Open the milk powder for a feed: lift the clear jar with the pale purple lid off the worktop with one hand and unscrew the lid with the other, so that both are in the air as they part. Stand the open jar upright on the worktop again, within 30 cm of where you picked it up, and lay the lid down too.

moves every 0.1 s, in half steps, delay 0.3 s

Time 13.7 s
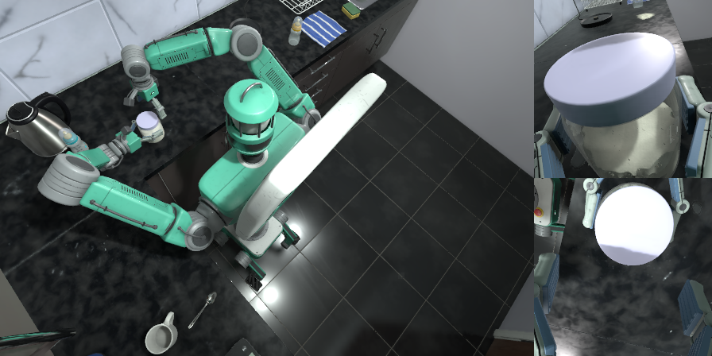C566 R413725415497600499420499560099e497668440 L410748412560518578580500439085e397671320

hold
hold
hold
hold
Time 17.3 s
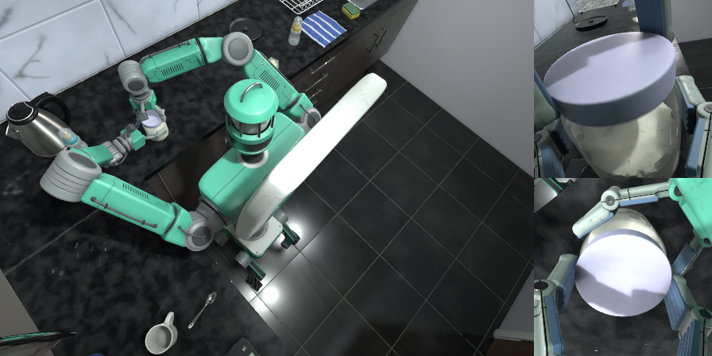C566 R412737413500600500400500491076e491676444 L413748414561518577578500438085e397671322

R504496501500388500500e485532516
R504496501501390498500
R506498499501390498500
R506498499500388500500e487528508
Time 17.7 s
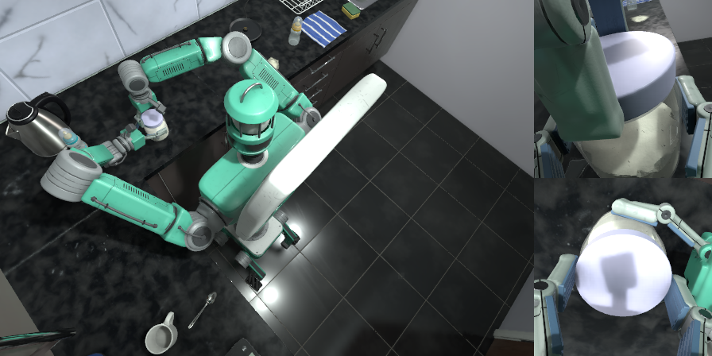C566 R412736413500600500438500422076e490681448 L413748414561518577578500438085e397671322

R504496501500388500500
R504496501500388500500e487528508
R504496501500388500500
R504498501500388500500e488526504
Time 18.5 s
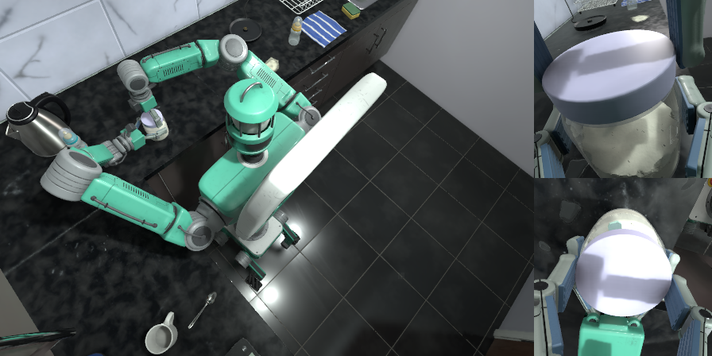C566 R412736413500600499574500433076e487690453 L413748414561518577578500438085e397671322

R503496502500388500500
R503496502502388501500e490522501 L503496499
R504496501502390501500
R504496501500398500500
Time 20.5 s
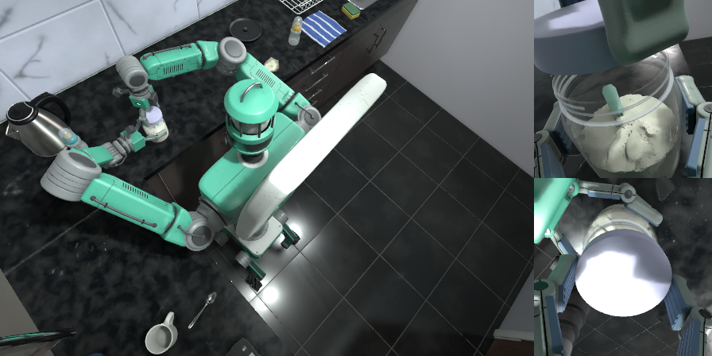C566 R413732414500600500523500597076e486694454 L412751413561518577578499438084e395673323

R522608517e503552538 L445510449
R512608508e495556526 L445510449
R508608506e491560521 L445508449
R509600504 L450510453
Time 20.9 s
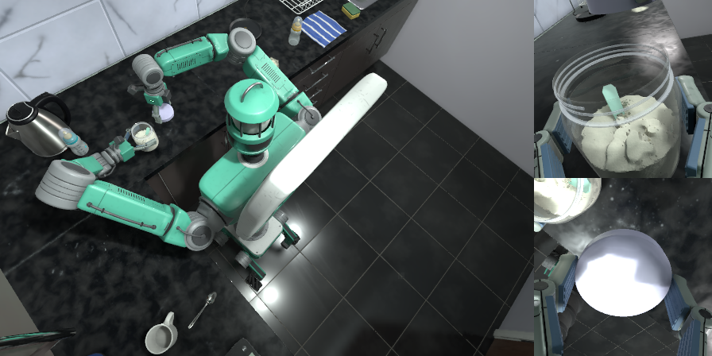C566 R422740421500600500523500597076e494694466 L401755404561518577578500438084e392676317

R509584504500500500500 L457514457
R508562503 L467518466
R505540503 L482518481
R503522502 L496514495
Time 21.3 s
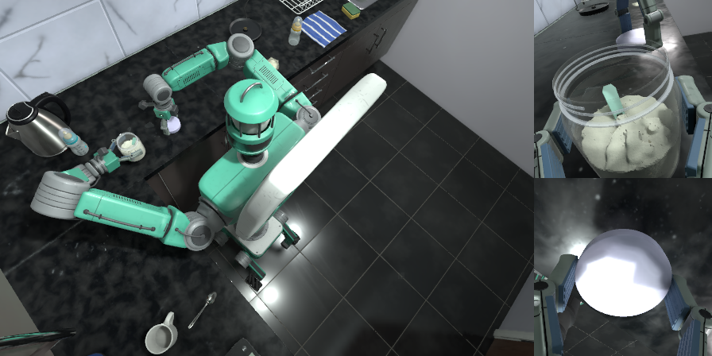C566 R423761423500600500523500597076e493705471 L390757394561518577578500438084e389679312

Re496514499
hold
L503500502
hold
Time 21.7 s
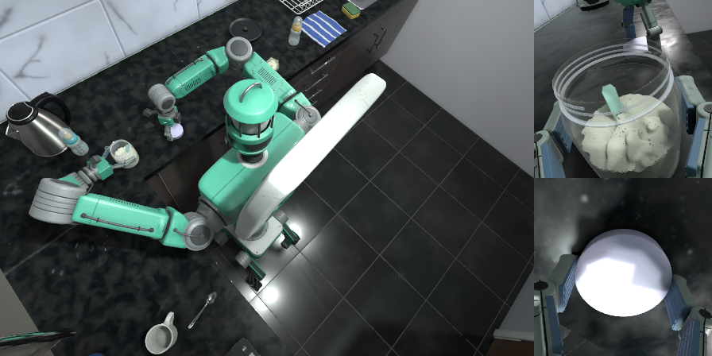C566 R424773423500600500523500597076e493709472 L384762388562518577578500438084e386683310

hold
hold
hold
hold
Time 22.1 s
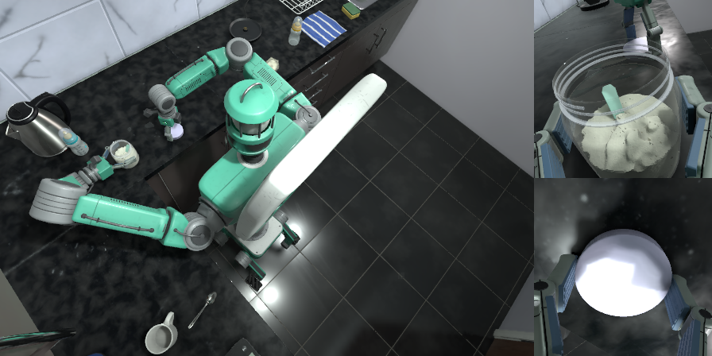C566 R424773423500600500523500597076e493710473 L384762388561518577578500438084e386684310

hold
hold
R503498499500500500525 L503500502500500500531
hold
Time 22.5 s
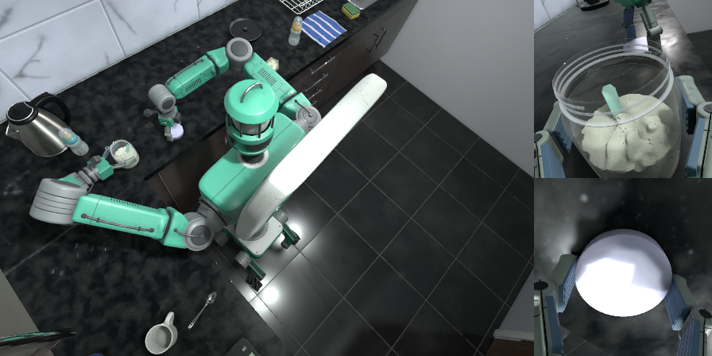C566 R424773423500600500523500597076e493710473 L384762388561518577578500438084e386684310

hold
hold
hold
L504496501
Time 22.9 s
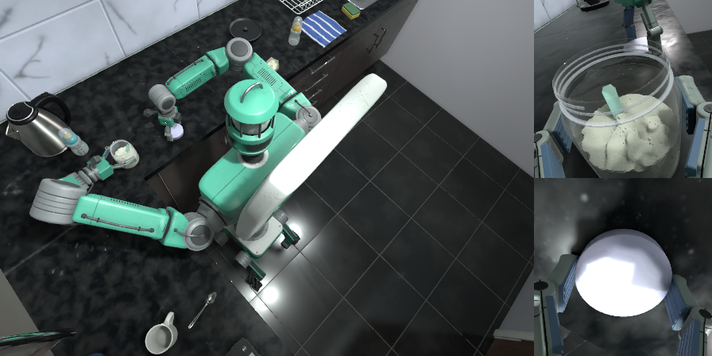C566 R424773423500600500523500597076e493710473 L384762388561517577578500438084e386684310

hold
hold
R503492502 L501494496
R503478502501500503500 L493488486499500502500
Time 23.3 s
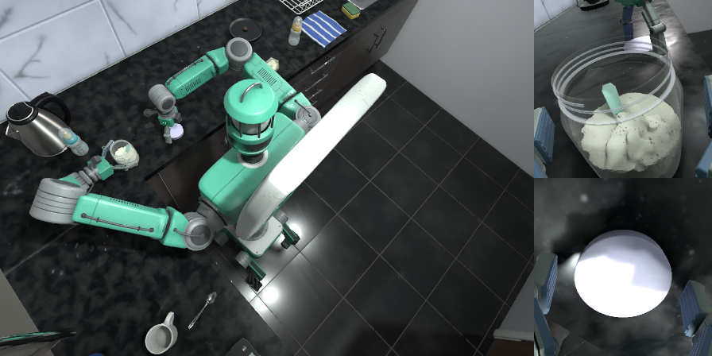C566 R424774423500600500523500597101e493710473 L384762388561517577578500438116e386684310

R504458501501500510500 L483480475494500506500
R506440499502500523500 L475470465485500512500e524460499
R510428499502500530500e537466524 L470460459476500518500
R516424501501500534500e543466529 L469448456473500523500
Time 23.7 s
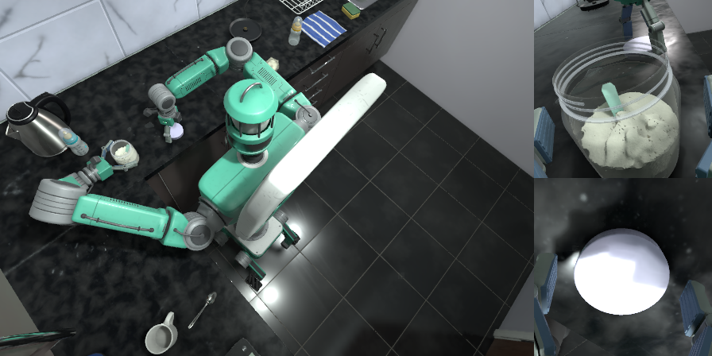C566 R424772424500600500523500597101e493709473 L383762387561518577578500438116e386683309

R519424500503500535500e547464526 L468444457472500525500
R521426497503500535500e547464524 L470444461473500523500
R521438497502500530500e542474520 L478452468476500518500
R514454500500500522500 L485464478482500512500
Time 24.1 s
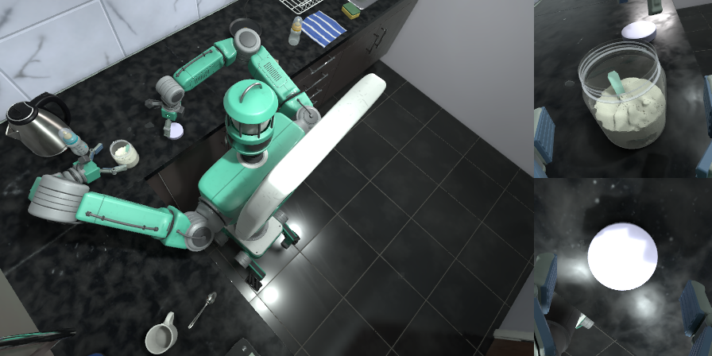C566 R425759423481598501523503597101e501701478 L376754379558535573578500438116e394672308

R510472499501500513500 L492478487490502508500
hold
hold
hold
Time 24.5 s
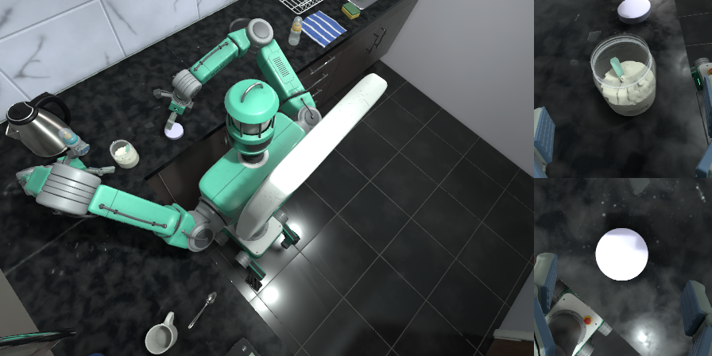C566 R429746423460592503522506597101e510695482 L371745372552554566579500438116e404661310

hold
hold
hold
L506496502
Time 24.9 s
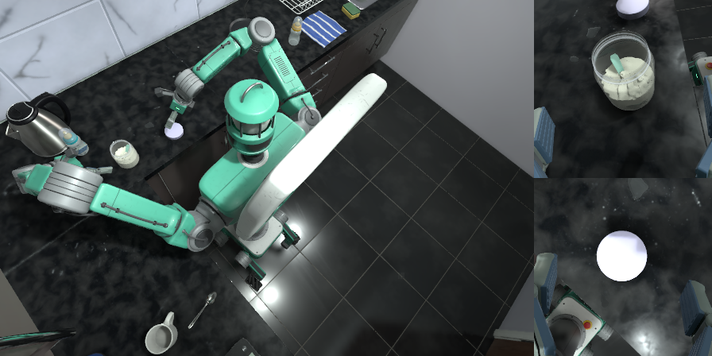C566 R429745423458591503522506597101e511694482 L370744371552556565578500437116e405661310

hold
hold
hold
hold
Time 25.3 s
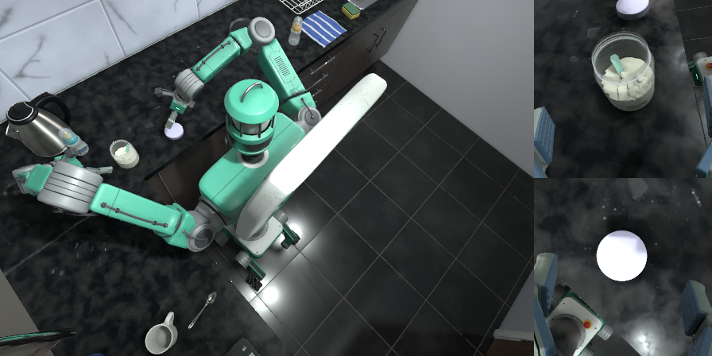C566 R429745423458591503521506597101e511694482 L370744371552556565578500437116e405661310

hold
hold
hold
hold
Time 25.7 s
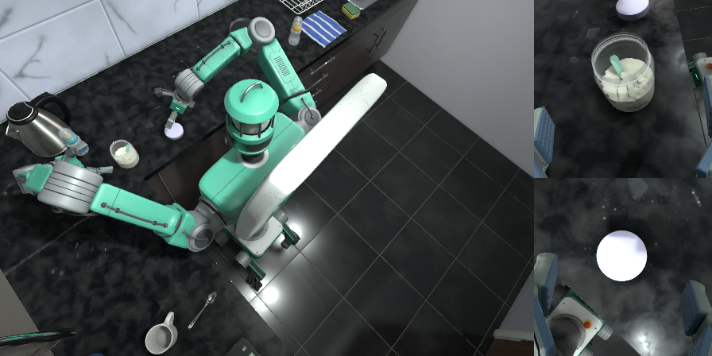C566 R429745423458591503521506597101e511694482 L370744372552556565578500437116e405661310

hold
hold
hold
hold
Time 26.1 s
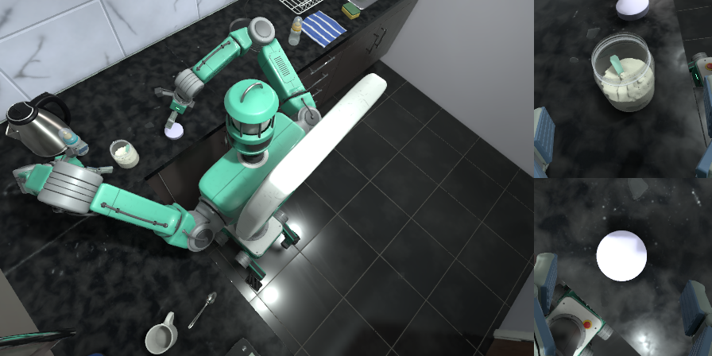C566 R429745423458591503521506597101e511694482 L370744372552556565578500437116e405661310

hold
hold
hold
hold
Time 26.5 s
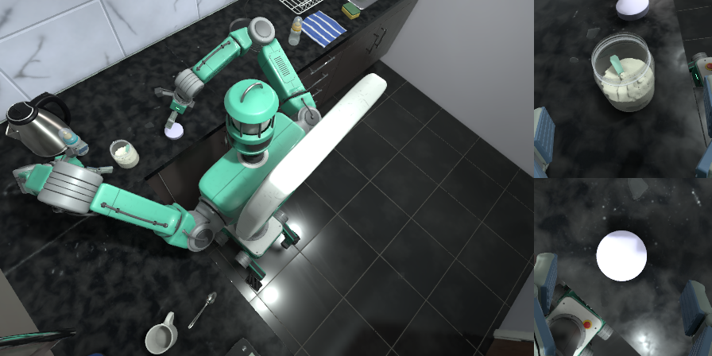C566 R429745423458591503521506597101e511694482 L370744372552556565578500437116e405661310

hold
hold
hold
hold
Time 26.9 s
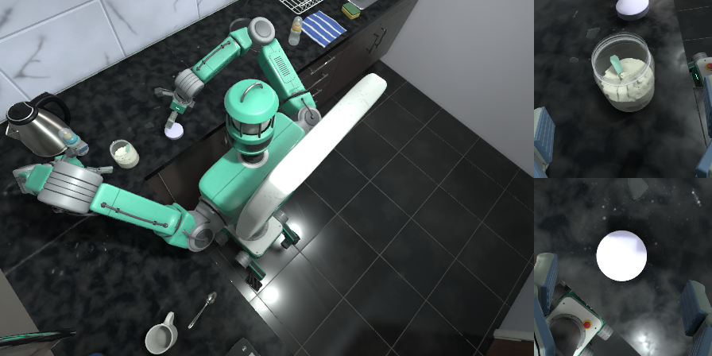C566 R429745423458591503522506597101e511694482 L370744372552556565578500437116e405661310

hold
hold
hold
hold
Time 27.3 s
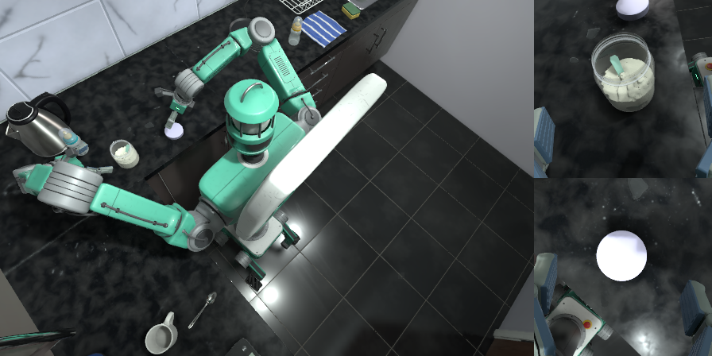C566 R429745423458591503521506597101e511694482 L370744372552556565578500437116e405661310

hold
hold
hold
hold
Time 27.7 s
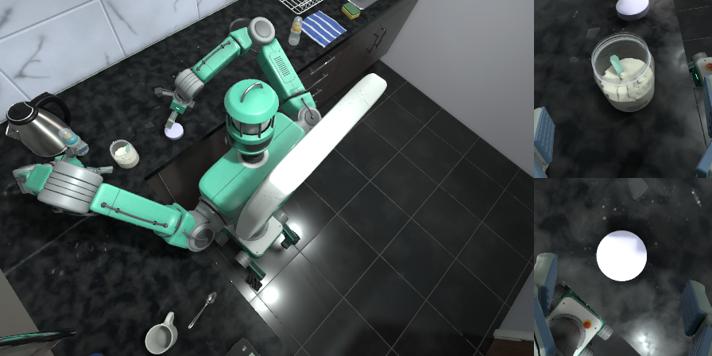C566 R429745423458591503521506597101e511694482 L370744372552556565578500437116e405661310

hold
hold
hold
hold
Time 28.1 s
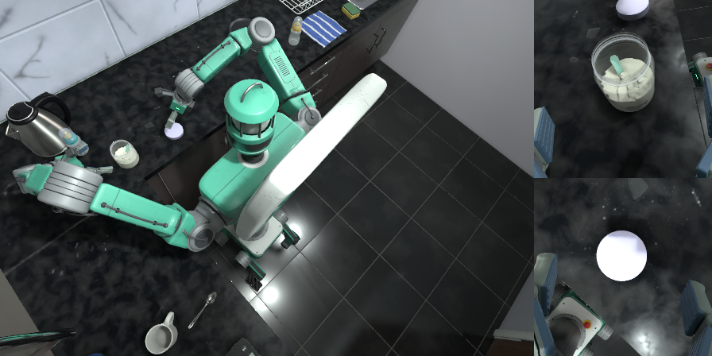C566 R429745423458591503521506597101e511694482 L370744372552556565578500437116e405661310

done
